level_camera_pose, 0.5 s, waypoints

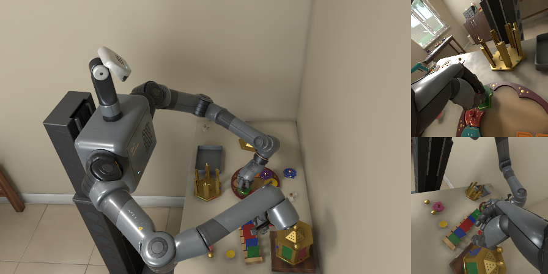R 117 1045 698, 0 100 0, -31 0 95, 21, tips 17 28 124, 25 66 125, 6 65 124, -13 40 66. L 92 1218 1028, -9 100 1, 75 6 66, 4, tips 17 -37 123, 24 -55 124, 6 -60 125, -14 -43 56. Base. Camera 2050, -4 67 74, 100 6 0
R529761425500600500469500595021t500500500i500500500m500500500r500500500 L523805507491600501575506566004t500500500i500500500m500500500r500500500 B500500500

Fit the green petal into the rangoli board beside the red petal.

Ri499500500 L523808508489599498571509570000t501484495i500504499m500513494r500500499
